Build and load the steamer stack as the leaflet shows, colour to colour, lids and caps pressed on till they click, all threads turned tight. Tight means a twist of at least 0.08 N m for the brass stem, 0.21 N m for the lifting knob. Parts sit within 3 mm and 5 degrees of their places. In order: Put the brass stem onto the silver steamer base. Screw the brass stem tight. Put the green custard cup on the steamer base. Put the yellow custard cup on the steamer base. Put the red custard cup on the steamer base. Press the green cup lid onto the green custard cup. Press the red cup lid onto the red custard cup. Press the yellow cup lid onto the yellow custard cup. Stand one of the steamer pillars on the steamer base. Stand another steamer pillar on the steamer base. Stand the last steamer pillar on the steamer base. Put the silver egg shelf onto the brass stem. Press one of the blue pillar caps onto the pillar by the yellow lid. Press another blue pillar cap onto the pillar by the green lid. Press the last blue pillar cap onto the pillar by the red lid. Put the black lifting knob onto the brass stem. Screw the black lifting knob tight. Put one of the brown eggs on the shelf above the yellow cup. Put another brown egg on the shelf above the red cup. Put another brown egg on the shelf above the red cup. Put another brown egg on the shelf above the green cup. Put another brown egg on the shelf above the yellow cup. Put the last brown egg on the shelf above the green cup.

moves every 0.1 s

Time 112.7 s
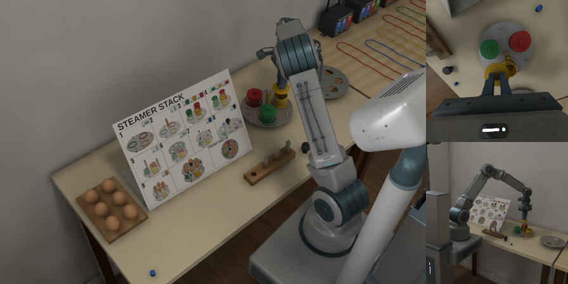C548 R559762551500600499467501594012e552668471

R508531532
R504530518
R502523508
R501512502
R500505500500499500500
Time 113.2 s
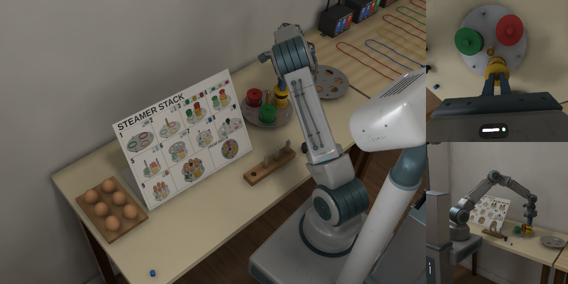C548 R562774560500600500467500595012e552677481

hold
hold
hold
R500505500
R499510500
R499513500
